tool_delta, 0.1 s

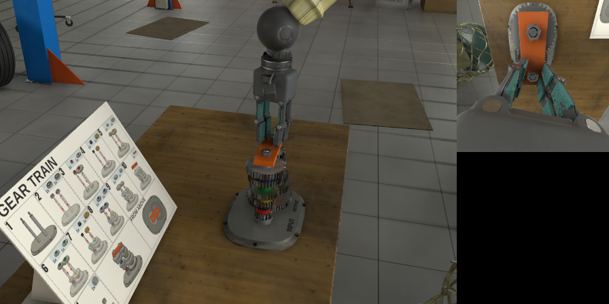R 100 486 974, -1 100 -1, -86 0 52, 29. Base. Camera 688, 0 48 88, 100 -1 0

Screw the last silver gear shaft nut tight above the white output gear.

R501500499500500444500 B500500500
